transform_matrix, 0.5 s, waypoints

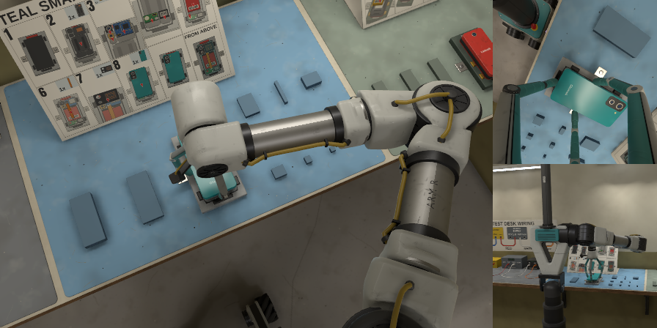R 454 -152 40, 0 0 -100, 100 -2 0, 83, tips 0 -46 199, 42 25 200, -43 24 199. Base. Camera 115 -80 993, 33 -14 -93, -42 -91 -1
matrix: 0.019 1.000 0.000 0.454 1.000 -0.019 -0.002 -0.152 -0.002 0.000 -1.000 0.040; gripper: 0.083; thumb: 0.000 -0.046 0.199; index: 0.042 0.025 0.200; middle: -0.043 0.024 0.199
base: 0.000 0.000 0.000

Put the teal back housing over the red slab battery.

matrix: 0.018 1.000 0.004 0.451 0.998 -0.017 -0.060 -0.150 -0.060 0.005 -0.998 0.034; gripper: 0.069; thumb: 0.000 -0.040 0.199; index: 0.030 0.020 0.199; middle: -0.031 0.020 0.198
